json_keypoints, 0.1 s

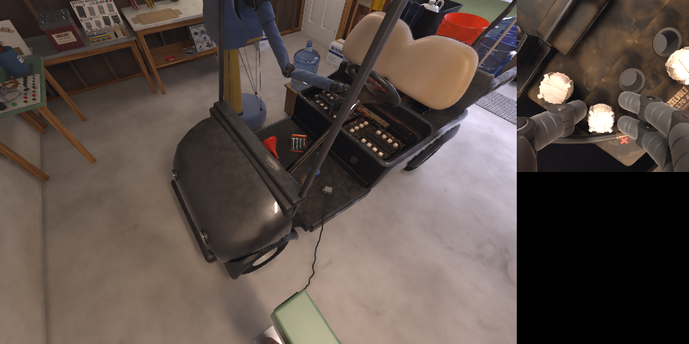R 467 -968 532, 0 -1 -100, 62 -79 0, 36, tips 0 -30 177, 15 27 178, -15 29 177. Base. Camera -934 -1977 1822, 29 51 -81, 87 -50 0
{"arm": {"points": [467.5, -967.1, 652.4, 450.0, -946.0, 532.3, 484.4, -989.7, 532.5], "thumb": [0.0, -30.2, 176.6], "index": [15.2, 27.1, 177.9], "middle": [-15.2, 28.6, 177.3]}, "base": [0.0, 0.0, 0.000]}

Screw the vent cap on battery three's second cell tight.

{"arm": {"points": [465.0, -967.0, 652.2, 441.5, -948.6, 532.2, 488.2, -985.9, 532.2], "thumb": [0.0, -29.9, 176.5], "index": [15.2, 28.4, 177.9], "middle": [-15.2, 35.8, 178.2]}, "base": [-0.1, 0.0, 0.000]}
